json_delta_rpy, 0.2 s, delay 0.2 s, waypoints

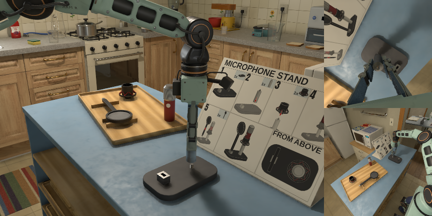R 517 -438 107, 1 0 -100, -68 -74 0, 27. Base. Camera 8 -957 490, 57 73 -37, 79 -62 0

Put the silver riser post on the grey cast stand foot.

{"arm": {"position": {"x": 4.3, "y": 1.2, "z": -5.7}, "rotation": {"roll": -0.1, "pitch": 0.0, "yaw": 0.0}, "grip": 0.00}, "base": {"forward": -0.1, "left": -0.1, "turn_left": 0.0}}
